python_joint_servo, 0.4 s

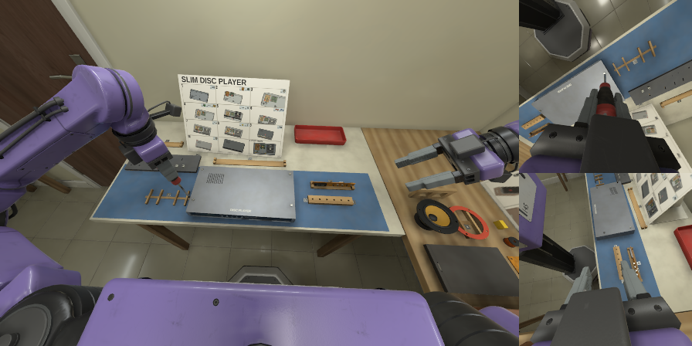R joints 127 101 75 116 -6 -115 -24, 362 -332 258, 2 71 -71, 100 -3 0, 55. L joints 89 70 116 128 -20 -141 -108, 373 251 223, 0 0 -100, 68 73 0, 30. Torso joints 665. Base. Head 2 55. Camera 122 3 590, 57 2 -82, 4 -100 0
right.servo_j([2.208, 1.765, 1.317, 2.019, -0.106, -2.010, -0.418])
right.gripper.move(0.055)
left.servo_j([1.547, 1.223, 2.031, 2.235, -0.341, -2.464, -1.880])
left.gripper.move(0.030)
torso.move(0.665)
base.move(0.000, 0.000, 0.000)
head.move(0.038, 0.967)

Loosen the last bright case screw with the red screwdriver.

left.servo_j([1.504, 1.219, 2.037, 2.245, -0.402, -2.427, -1.906])
left.gripper.move(0.000)
